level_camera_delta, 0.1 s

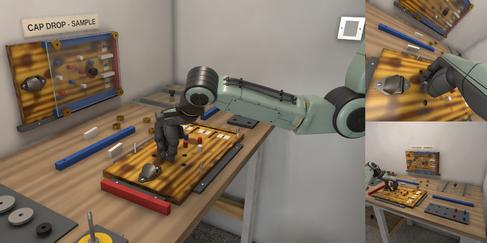R -39 415 754, -2 100 2, -48 -3 88, 4, tips 20 43 149, 31 65 150, 8 68 150, -14 51 68. Base. Camera 455, 0 39 92, 100 0 0

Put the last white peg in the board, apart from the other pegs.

R500501500500500500501t499500500i500501500m501500500r500500501 B500500500
